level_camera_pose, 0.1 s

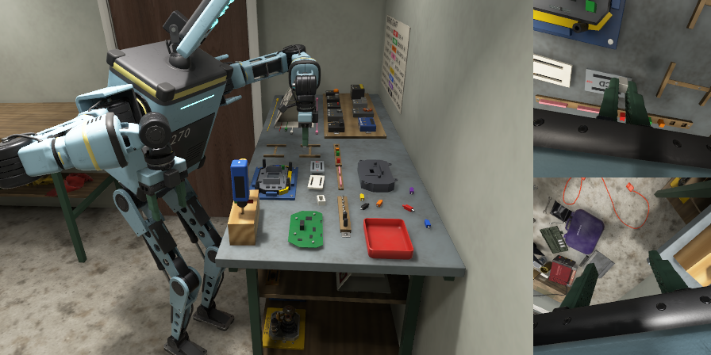R -266 505 863, 1 100 0, 65 0 76, 70. L 119 544 1379, -1 100 0, 12 0 99, 11. Base. Camera 650, -2 44 90, 100 4 0
R434626466501600500565500576070 L530636595499600500512500599011 B500500500

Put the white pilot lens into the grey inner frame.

R433626466 L517636590499600500512500599000
